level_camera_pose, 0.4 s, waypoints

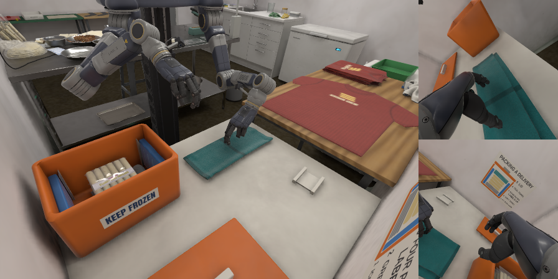R -51 313 575, 22 95 -21, 69 -30 -66, 45, tips 15 17 125, 23 77 125, 6 77 125, -10 40 66, -21 39 60. L 137 532 698, 1 100 0, 73 -1 68, 90, tips 15 6 125, 24 -99 126, 6 -99 126, -10 -40 66, -22 -40 59. Base. Camera 597, 3 62 78, 100 -5 0
R487578394522595479569470434045t500500500i500500500m500500500r500500500l500500500 L534633424501600500573499568090t500500500i500500500m500500500r500500500l500500500 B500500500

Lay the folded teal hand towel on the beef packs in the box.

Rt500499500i500500501 L533634424501600500576500565090t500499500i500500499
